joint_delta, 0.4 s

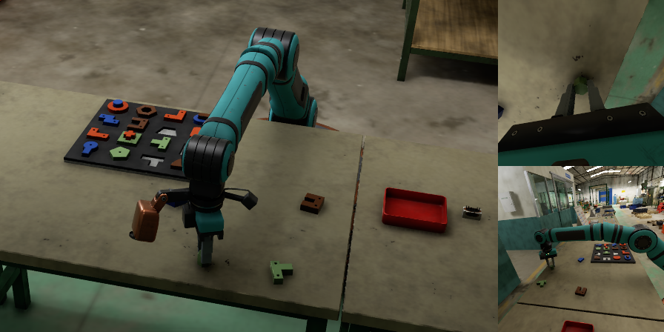R joints 11 42 50 0 88 61, 1029 -180 30, 0 0 -100, 95 31 0, 23. Camera 2238 -70 1040, -84 -2 -55, -7 100 6

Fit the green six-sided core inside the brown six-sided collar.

R501497489500514499477
